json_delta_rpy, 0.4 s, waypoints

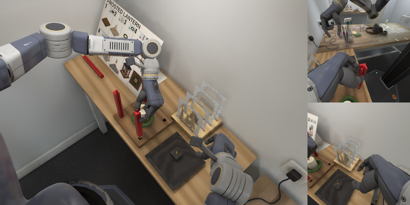R 449 -243 232, -1 42 -91, 100 2 0, 19, tips 15 23 124, 15 71 126, 6 43 74, -10 40 66, -21 39 59. L 409 -2 199, -62 9 -78, 14 99 0, 5, tips 15 -32 124, 16 -59 125, 7 -45 63, -10 -43 56, -22 -42 51. Base. Camera 138 -306 900, 42 36 -83, 67 -74 1

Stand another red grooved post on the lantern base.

{"right": {"position": {"x": -0.1, "y": -0.1, "z": 0.0}, "thumb": {"thumb_x": 0.2, "thumb_y": 0.1, "thumb_z": 0.0}, "index": {"index_x": -0.6, "index_y": 0.0, "index_z": -0.9}, "middle": {"middle_x": -0.3, "middle_y": 0.3, "middle_z": -0.3}, "ring": {"ring_x": -0.1, "ring_y": 0.0, "ring_z": -0.6}, "little": {"little_x": 0.2, "little_y": 0.0, "little_z": 0.1}}, "left": {"position": {"x": 0.4, "y": -0.5, "z": -10.4}, "rotation": {"roll": 0.2, "pitch": 0.4, "yaw": 0.9}, "grip": 0.00, "thumb": {"thumb_x": 3.1, "thumb_y": -25.3, "thumb_z": -10.5}, "index": {"index_x": 4.6, "index_y": 25.9, "index_z": -12.1}, "middle": {"middle_x": 0.0, "middle_y": 0.0, "middle_z": -0.1}, "ring": {"ring_x": -0.2, "ring_y": -0.2, "ring_z": -0.2}, "little": {"little_x": 0.5, "little_y": 0.0, "little_z": -0.1}}, "base": {"forward": 0.0, "left": -0.1, "turn_left": 0.0}}
